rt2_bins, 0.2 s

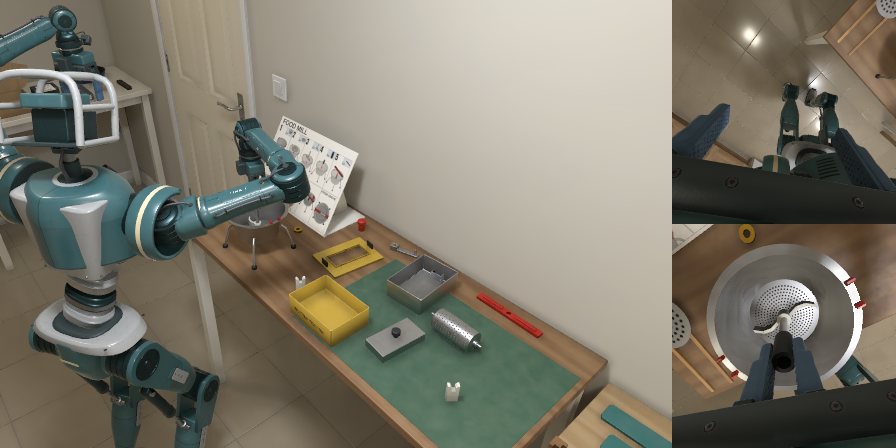R 431 -247 202, 0 0 -100, -70 -72 0, 20. L 341 240 484, 0 0 -100, 0 -100 0, 110. Base. Camera -796 -984 1020, 78 30 -55, 36 -93 0

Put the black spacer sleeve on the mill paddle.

0 128 128 121 128 128 128 255 128 128 128 128 128 128 0 128 128 128
